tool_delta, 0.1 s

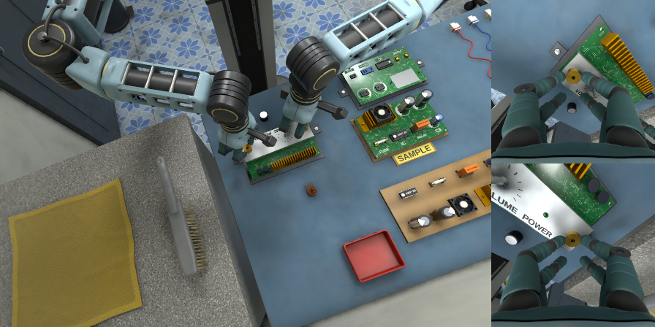R -102 607 264, -8 100 4, -48 0 -88, 20, tips 18 -18 131, 19 18 132, -19 18 131, -19 -18 131. L 39 607 313, -8 100 4, -47 0 -88, 21, tips 18 18 131, 19 -19 131, -19 -18 131, -19 19 131. Base. Camera 660, -14 93 33, 99 14 0

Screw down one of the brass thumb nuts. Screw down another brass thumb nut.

R500499500501500506483t500503500i500495499m500496500r500504500 L501499500501500506495t500499500i500504500m500504500r500496500 B500500500
